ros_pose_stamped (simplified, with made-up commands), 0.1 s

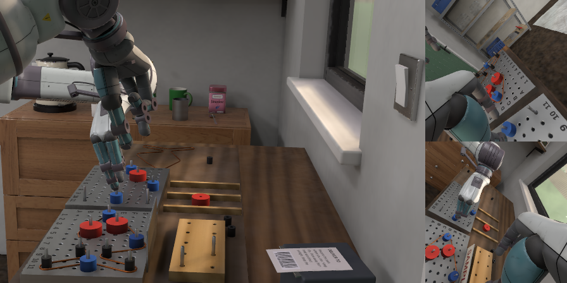R 650 -386 242, 21 -2 -98, 27 96 4, 32, tips 21 22 153, 21 95 155, 8 54 92. L 581 -152 83, 21 -4 -98, -2 100 -4, 14, tips 22 -33 153, 23 -82 155, 8 -54 92. Camera 770 -1279 463, 1 97 -25, 100 0 4
right_pose: {position: {x: 0.6500, y: -0.3859, z: 0.2424}, orientation: {x: 0.137, y: 0.985, z: 0.005, w: 0.105}}
right_gripper: {position: 0.0323}
right_thumb: {thumb_x: 0.0213, thumb_y: 0.0218, thumb_z: 0.1530}
right_index: {index_x: 0.0215, index_y: 0.0948, index_z: 0.1547}
right_middle: {middle_x: 0.0084, middle_y: 0.0542, middle_z: 0.0924}
left_pose: {position: {x: 0.5808, y: -0.1516, z: 0.0827}, orientation: {x: -0.011, y: 0.994, z: -0.020, w: 0.105}}
left_gripper: {position: 0.0142}
left_thumb: {thumb_x: 0.0218, thumb_y: -0.0334, thumb_z: 0.1527}
left_index: {index_x: 0.0233, index_y: -0.0820, index_z: 0.1546}
left_middle: {middle_x: 0.0085, middle_y: -0.0539, middle_z: 0.0922}

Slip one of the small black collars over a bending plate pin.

right_pose: {position: {x: 0.6498, y: -0.3859, z: 0.2425}, orientation: {x: 0.137, y: 0.985, z: 0.005, w: 0.105}}
right_gripper: {position: 0.0321}
right_index: {index_x: 0.0211, index_y: 0.0943, index_z: 0.1547}
right_middle: {middle_x: 0.0084, middle_y: 0.0543, middle_z: 0.0926}
left_pose: {position: {x: 0.5776, y: -0.1263, z: 0.1179}, orientation: {x: -0.011, y: 0.994, z: -0.020, w: 0.104}}
left_gripper: {position: 0.0160}
left_thumb: {thumb_x: 0.0212, thumb_y: -0.0322, thumb_z: 0.1533}
left_index: {index_x: 0.0224, index_y: -0.0827, index_z: 0.1554}
left_middle: {middle_x: 0.0080, middle_y: -0.0540, middle_z: 0.0927}
